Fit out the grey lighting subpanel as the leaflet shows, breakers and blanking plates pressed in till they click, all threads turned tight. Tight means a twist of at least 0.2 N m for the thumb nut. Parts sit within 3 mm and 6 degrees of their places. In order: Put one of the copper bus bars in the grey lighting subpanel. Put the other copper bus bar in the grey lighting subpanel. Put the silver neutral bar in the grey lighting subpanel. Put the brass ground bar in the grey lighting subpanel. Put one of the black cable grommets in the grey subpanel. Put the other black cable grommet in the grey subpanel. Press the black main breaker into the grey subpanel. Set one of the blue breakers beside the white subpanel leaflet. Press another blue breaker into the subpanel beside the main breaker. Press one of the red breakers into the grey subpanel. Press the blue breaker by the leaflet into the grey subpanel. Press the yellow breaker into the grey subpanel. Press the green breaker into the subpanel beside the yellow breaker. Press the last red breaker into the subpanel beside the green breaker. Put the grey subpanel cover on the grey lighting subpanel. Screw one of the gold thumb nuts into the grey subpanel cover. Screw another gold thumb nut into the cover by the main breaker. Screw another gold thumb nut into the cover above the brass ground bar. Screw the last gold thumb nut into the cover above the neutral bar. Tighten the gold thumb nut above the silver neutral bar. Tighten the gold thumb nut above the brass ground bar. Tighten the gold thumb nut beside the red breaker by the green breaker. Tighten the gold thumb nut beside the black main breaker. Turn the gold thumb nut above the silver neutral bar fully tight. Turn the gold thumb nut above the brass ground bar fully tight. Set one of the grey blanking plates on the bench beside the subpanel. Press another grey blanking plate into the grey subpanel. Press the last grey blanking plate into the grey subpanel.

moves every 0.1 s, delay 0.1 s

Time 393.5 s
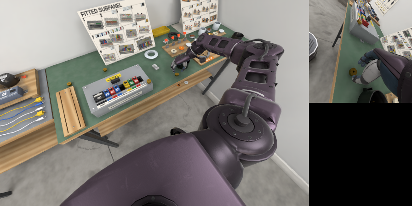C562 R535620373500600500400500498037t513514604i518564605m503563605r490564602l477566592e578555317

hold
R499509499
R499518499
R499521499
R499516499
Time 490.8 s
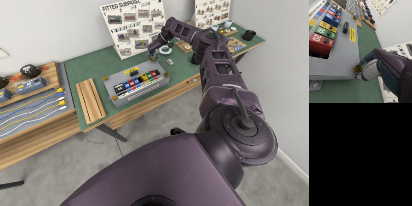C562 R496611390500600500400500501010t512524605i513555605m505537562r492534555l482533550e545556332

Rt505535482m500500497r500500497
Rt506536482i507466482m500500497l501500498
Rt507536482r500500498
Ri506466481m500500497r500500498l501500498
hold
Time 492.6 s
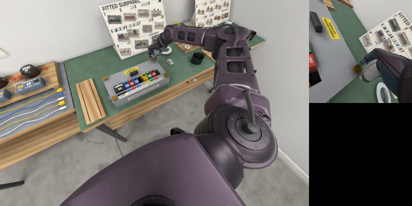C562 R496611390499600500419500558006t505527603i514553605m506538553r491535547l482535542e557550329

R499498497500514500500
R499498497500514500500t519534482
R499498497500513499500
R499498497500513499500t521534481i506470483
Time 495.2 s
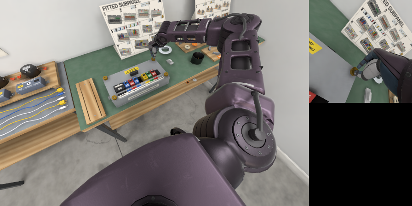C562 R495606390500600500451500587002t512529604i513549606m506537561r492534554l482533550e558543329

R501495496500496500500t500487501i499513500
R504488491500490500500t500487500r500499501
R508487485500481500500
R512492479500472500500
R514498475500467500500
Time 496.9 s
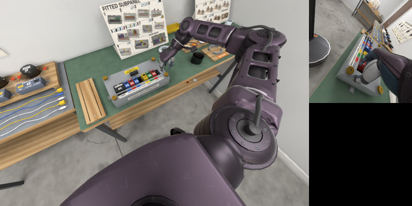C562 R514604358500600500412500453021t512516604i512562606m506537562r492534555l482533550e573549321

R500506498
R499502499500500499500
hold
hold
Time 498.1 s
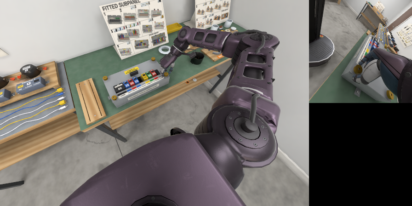C562 R514611357500600500413500451021t512516604i512562606m506537562r492534555l482533550e572551321

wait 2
Rt500512500i501487500
hold
Rt500512500i500493499
Rt501500500i500495499
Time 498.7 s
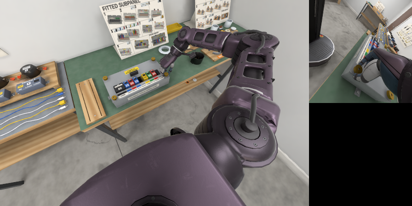C562 R514611357500600500413500451011t512523605i513555607m506537562r492534555l482533550e573551321

Rt502513496i503482494m500500499r500500499l500500499
Rt503526489i506469486m500500497r500500497l500500498
Rt504536482i508462478
Rm500500497l501500498
Rt504535482i508462478m500500497r500500498l501500498
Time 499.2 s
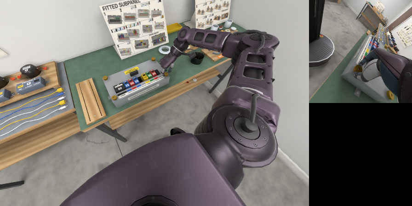C562 R514611357500600500413500451009t513524604i513554606m506537560r492534553l482533548e573551321

Rr500500498
Ri508462478m500500497r500500498l500500498
Rt504533483i507463479r500500498l500500498
Rt504532485i507464481m500500497r500500498
Rt504530486i507465482r500500498l500500498
Ri506466482m500500498r500501498
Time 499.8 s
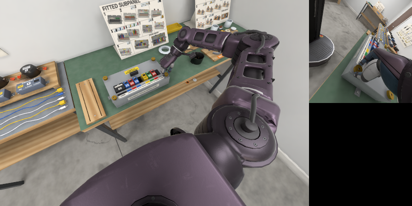C562 R514611357500600500413500451009t513525604i513554606m506537555r492533549l482533545e573551321

R500499499500502500500t503528488i506468484m500501498l500501499
R500499499500512500500t503527488i506469485l500501499
R500499499501524500500r500501499
R500499499501530500500t503526489l500501499
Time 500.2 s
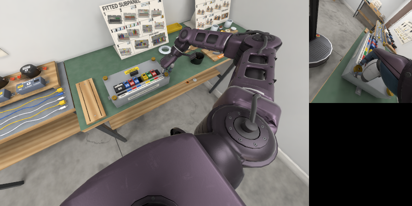C562 R514611357500600500406500466009t511524604i513554606m506538553r492534548l482534543e576551319

R499499499500530500500
R499499500500529500500t507528488i506468484r499501499
R499499500500528500500
R500499500501526500500
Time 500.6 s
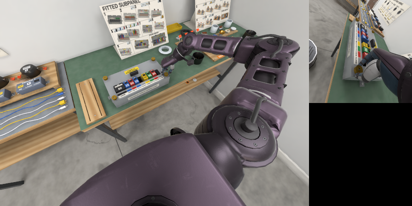C562 R514611357500600499400500505009t508524604i514553606m506538553r491535547l482535543e582550313

R500499500501525500500t510528488i505470485r500501500
R500499501501523500500
R500499501500521500500
R500499501500520500500t513528488
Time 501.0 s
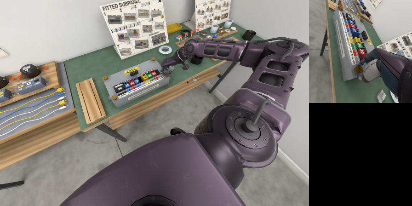C562 R514611357500600500407500536009t506524604i514553606m506538553r492536547l482535543e586550310

R500499501501518500500
R500499500501512500500t515529487
hold
hold
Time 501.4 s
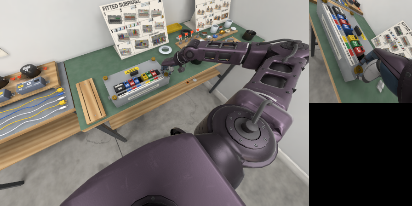C562 R514611357499600500414500551009t506524603i515553606m506538553r492536547l482535543e587550309

Rt516530487
hold
R500499501500503499500t517530486
R500499501500508499500t518530487
R500499500500512500500
R500499500500513500500t518530487i504471486
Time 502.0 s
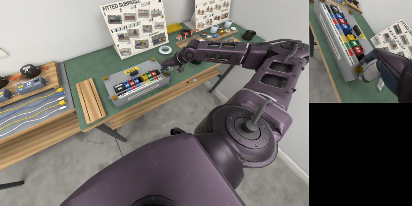C562 R514611357500600500417500556009t507524604i515553606m506538553r492536547l482535543e587550309

R500499500500513500500
R500499500501513499500t519529487i504472487
R500499500501514499500
R500499500500514500500t519528488i504473488e500497502
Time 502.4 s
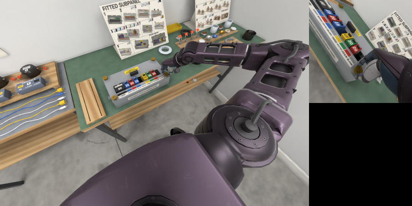C562 R514611357500600500427500569010t507524604i514553606m506538553r492536547l482535543e587550309

R500499499500513500500t518528488i504474488
R501499499500512500500
R500499499500509499500i504474489
R497499496
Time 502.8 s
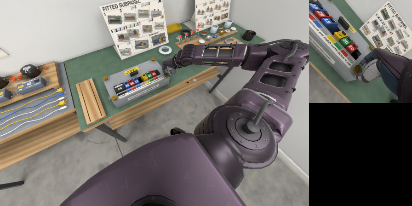C562 R515611358500600500440500580008t511525604i513552606m506538553r492536547l482535543e586549308

Rt513529486i506473487
Ri506472487
Rt514529487i506473487
Rt511522492i504479492
Rt504508498i501493498
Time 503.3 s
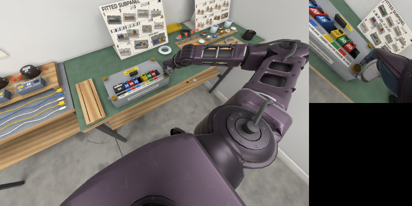C562 R514611358501600501442500581008t512525604i513552606m506538553r492536547l482535543e586549309

Rt500499500i500501500
Rt500497500i498503500
Rt502495500i499504500
Rt504491500i500510499m500498503r500499504l500499503
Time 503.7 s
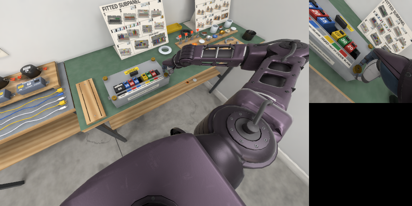C562 R514611357500600500442500581014t510521604i512556606m506538553r492536547l482535543e586550309

Rt503491500i500510499m500499503r500499503
Rt501496500i500505499m499499507r500498506l500498505
Rt500500501m499499506r500500503l500500503
Rt500502500i500498500m500500505r500501503
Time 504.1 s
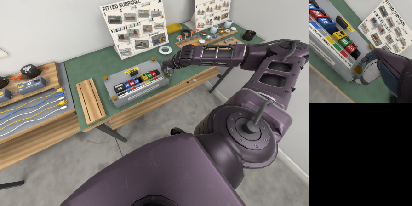C562 R514611357500600500442500581024t513514604i512564605m505536559r492534552l482533547e586550309

R499499499500501500500t500502500m500500503r500500502l501500501
Rl500500501
R499499500500500500500
Rr500500501l500500501
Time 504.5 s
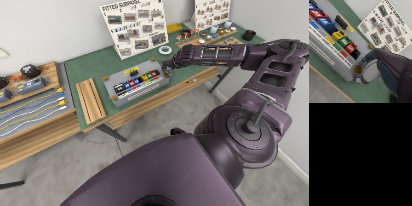C562 R514611357500600500442500582021t513516604i512563605m505536562r492534554l482534549e586550309

R499498499r500500501l501499502
R499489499500499500500
R499479499500496500500r500499501
R499480499500486500500
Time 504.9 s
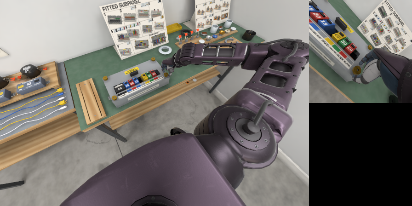C562 R514607357500600500440500580021t513516604i512563605m505536562r492534555l482533550e587549309

R500489499500476500500
R500496500500470500500
R499500500500468500500
R499502500500467500500
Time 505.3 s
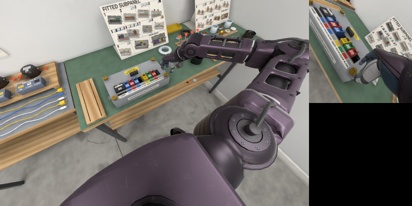C562 R514604357500600500415500553021t513516604i512563605m505536562r492534556l482532550e587548308

R499502500500467500500
R499502499500467500500
R499502499500467500500
R499502499500468500500e486499515
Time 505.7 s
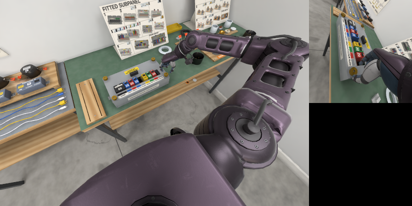C562 R514605357500600500400500510021t513516604i512563605m505536562r492534556l482532550e583549312

R499502499500468500500
R499502499500468500500
R499502499500469500500
R499501499500475500500
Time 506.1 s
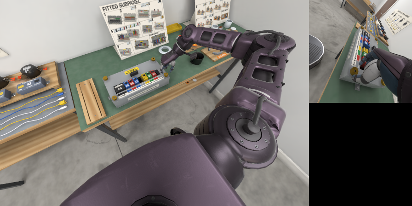C562 R514606357500600500406500466021t513516604i512563605m505536562r492534556l482532550e576549318

R499501499500482500500
R500501499501490500500
R500500499
hold
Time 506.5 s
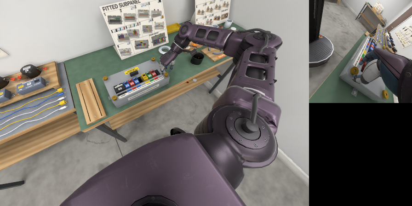C562 R514607357499600500413500451021t513516604i512563605m505536562r492534556l482532550e573550321

R499499499500500499500
hold
hold
hold
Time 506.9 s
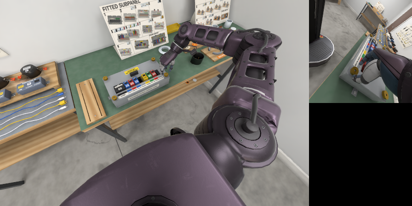C562 R514607357500600500413500451021t513516604i512563605m505536562r492534556l482532550e573550321

R500506499
R500512499e498501502
R500512499
R500507499m500500501
hold
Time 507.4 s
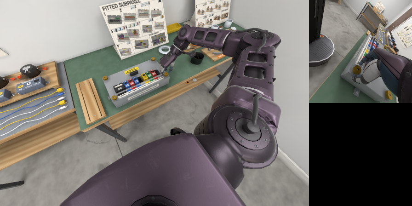C562 R514610357500600500413500451021t513516604i512563605m505536562r492534556l482532550e572550321

R500501499
hold
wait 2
Rt500511500i501488500
hold
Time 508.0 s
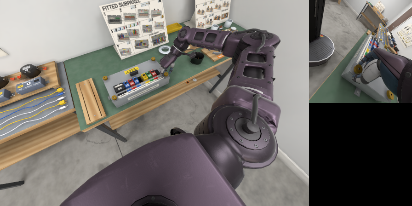C562 R514611357500600500413500451021t513516604i512563605m505536562r492534556l482532550e572550321

Rt500511500i501488500
Rt501506498i501492497m500500499r500500499l500500499
Rt502520492i503479491m500500498r500500498l500500498
Rt504532484i506468482m500500497r500500497
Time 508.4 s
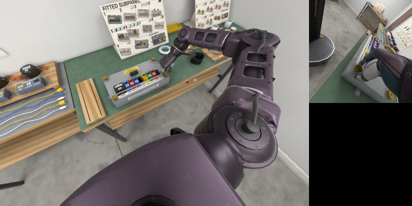C562 R514611357500600500413500451009t513524604i512555605m505536562r492534555l482533550e572550321

Rt504533483i507467482l501500498
Rt504534483i507466481m500500497r500500498l501501498
Rm500500497r500500498
Rr500500498l500500498
Rm500500497r500500498l500500498
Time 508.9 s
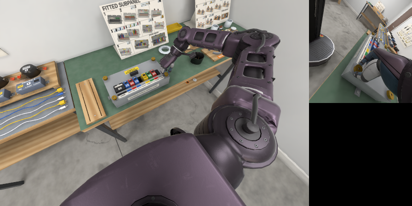C562 R514611357500600500413500451008t513525604i513555605m505536557r492534552l483533547e572550321

hold
Rm500500497r500500498l500500498
R499499499500502500500
R499499499500510500500
R499499498500518500500m500501499r500501498l500501499
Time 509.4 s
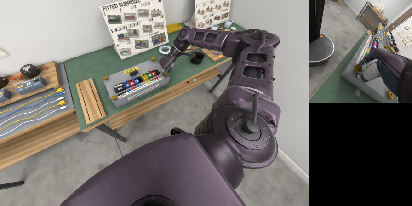C562 R514611357500600500412500453008t513525604i513554605m505536554r492533549l482533544e573550321

R499499498500522500500
R499499499500523500500
R499499499500522500500
R499499500501521501500t510534482m500501499r499501499l500501499
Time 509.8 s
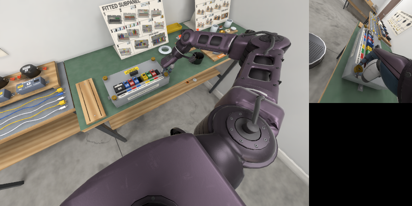C562 R514611357500600499402500481008t508525604i514554605m505537553r492534548l482534544e579550316

R499499500501519501500
R499499501500518500500
R499499501500517500500t515534483i505467482r500501500
R499499501501516500500
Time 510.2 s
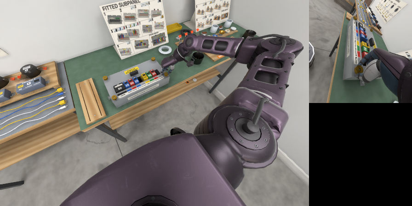C562 R514611357500600499400500507007t504526603i515553605m505538552r491535547l482535543e583549313

R499499502501515500500t518535482
R500499502500514500500
R500499502500513500500t521535481i504470483
R500499502501513499500t523535481i504470483
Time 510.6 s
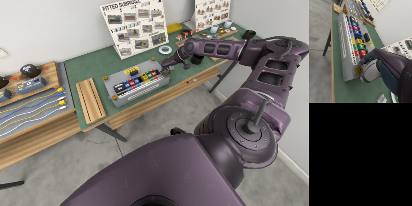C562 R514611357499600499403499526006t501526602i516551604m505538552r491536547l482535543e585549311

R500498502501513499500
R501498502501514500500t525535481
R501499502500514500500
R501499503500513499500
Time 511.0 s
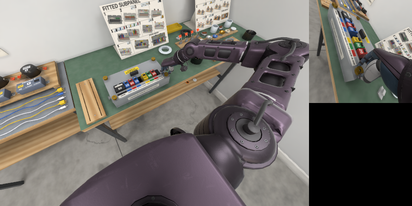C562 R514611357499600500409499542006t500526602i516550604m505538552r491536547l482535543e586549309

R501498502501509499500
hold
hold
hold
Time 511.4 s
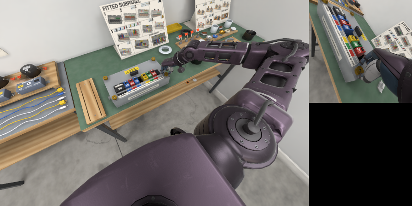C562 R513611357499600500413499550005t499526602i516550604m505538552r491536547l482535543e587549309

R501499502500506499500
R501499503500510499500
R502498503500513499500
R502498502501513499500t527534482i503473484
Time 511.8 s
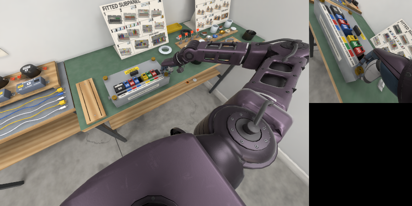C562 R513611357499600499417500556005t498527602i516550604m505538552r491536547l482535543e587549309

R502498502501513499500
R502498503501513499500
R502498503501513498500
R503498503501513498500
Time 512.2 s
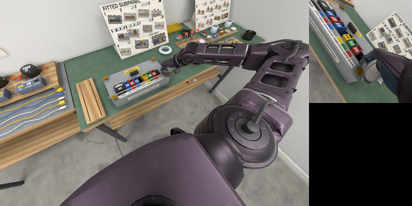C562 R513611357499600499427499568004t496527601i516549604m505538552r491536547l482535543e587550309

R503498503501509499500
Rt520533486i503471483
hold
hold
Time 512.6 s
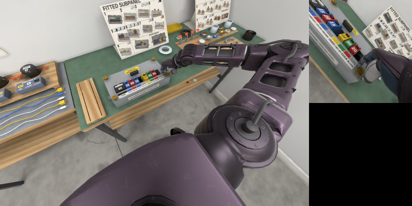C562 R513611357498600500432499574001t493529600i516546603m505538552r491536547l482535543e587550309

Rt522529489i503474485
R505496503t521521495i501481491
R505492503t521517498i500485494
R505489503t520513500i499489496
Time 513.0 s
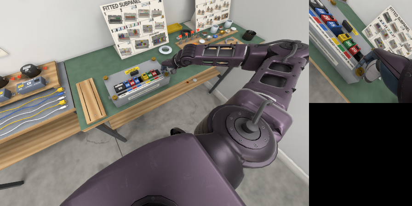C562 R513611357498600500433499574000t493531600i516547605m505538552r491536547l482535543e587550309

R504487502t519510501i498491497
R502486501t517507501i496493497
R501492498t509501501m500499501l500500501
R500495499t504492502i499506501m500499506r500498506l501498505
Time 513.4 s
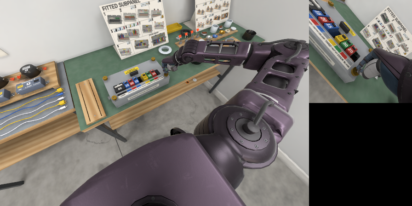C562 R514607357499600500434499575000t509537602i515544604m505538552r491536547l482535543e587549308

R499498499m500499506
Rl500499504
Ri499502501m500500502
Rm500500502r500500502l500500501
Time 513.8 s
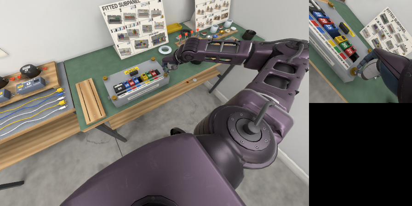C562 R514606357500600500434499575001t513530604i514549605m505537558r492534553l482533548e587549308

Rl501499502
Rm500500502r500500502
R499500500m500500502l500500501
Rl500500501
hold
R499500499m500500501
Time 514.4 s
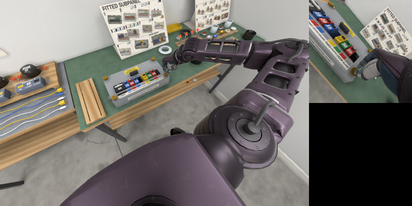C562 R514606357500600500434499575001t513529604i513550606m506537562r492534555l482532550e587549308

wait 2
R493493496500495499500t500488501i500512500
R485486491500489499500t500487501i500513500
R473488485500480500500t500488500
R464495480499473500500
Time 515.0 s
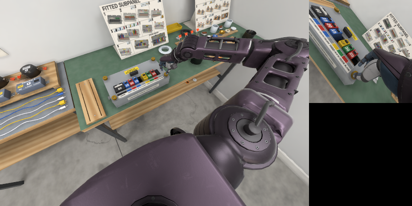C562 R508602354500600500424500564018t513518605i513561606m506537562r492534555l482532550e585548310

R459500477499469500500
R458500476500468500500
R459500476500468501500
R459500476500468501500
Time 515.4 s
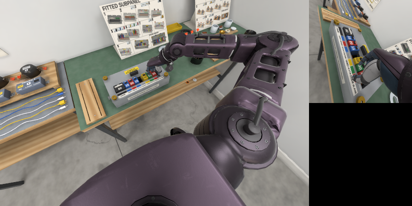C562 R492602345500600500403500526021t513516604i513562606m506537562r492534555l482532550e576549318

R459500476499468500500
R459500476499467500500
R459500476500467500500e457489523
R459500476500468500500e454489521
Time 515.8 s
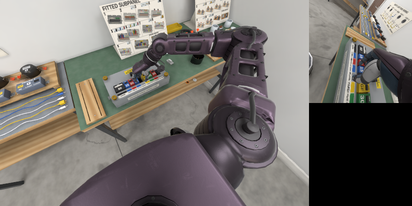C562 R476603336500600499402500480021t513516604i513562606m506537562r492534555l482532550e561549328

R459499477501469500500e451495518
R459500476500468501500
R459499476500468501500
R459500475500468500500
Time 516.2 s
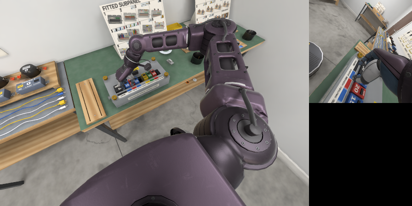C562 R459602327500600500420500440021t513516604i513562606m506537562r492534555l482532550e540548334

R460501476500469500500
R464502478500472500500e446505499
R477507486500482500500
R490511493500492500500
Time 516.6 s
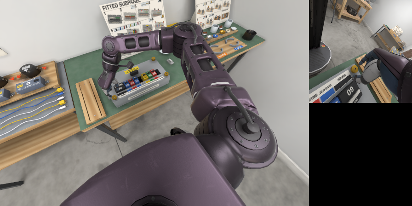C562 R446603319501600499448500415021t513516604i513562606m506537562r492534555l482532550e520550334

R499509498
R501504499
hold
hold
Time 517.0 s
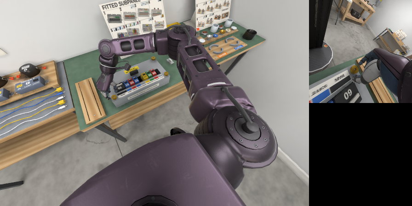C562 R445605319501600499449500414021t513516604i513562606m506537562r492534555l482532550e519552334

hold
hold
R501502497
R501504496
R501506496
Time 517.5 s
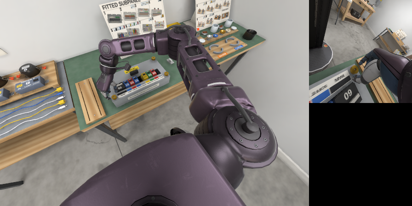C562 R446606318501600499449500414021t513516604i513562606m506537562r492534555l482532550e519552334

R500507498
R500507499
R500506499
R500504498
